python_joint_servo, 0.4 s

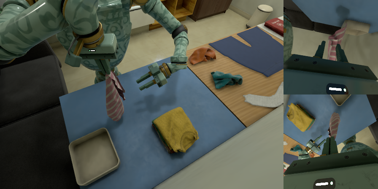R joints 100 13 -67 85 150 -139 -28, 455 -19 411, -4 12 -99, -41 -91 -9, 2. L joints 28 48 -33 109 130 -75 -44, 400 124 206, -2 -91 -42, 100 -2 0, 35. Torso joints 380. Base. Camera 795 -32 746, -52 22 -83, 36 93 2
right.servo_j([1.748, 0.228, -1.176, 1.478, 2.624, -2.421, -0.489])
right.gripper.move(0.002)
left.servo_j([0.486, 0.844, -0.577, 1.903, 2.267, -1.301, -0.767])
left.gripper.move(0.035)
torso.move(0.380)
base.move(0.000, 0.000, 0.000)

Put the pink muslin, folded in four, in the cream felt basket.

right.servo_j([1.754, 0.207, -1.197, 1.425, 2.642, -2.429, -0.727])
right.gripper.move(0.003)
left.servo_j([0.495, 0.815, -0.594, 1.895, 2.257, -1.303, -0.766])
torso.move(0.383)
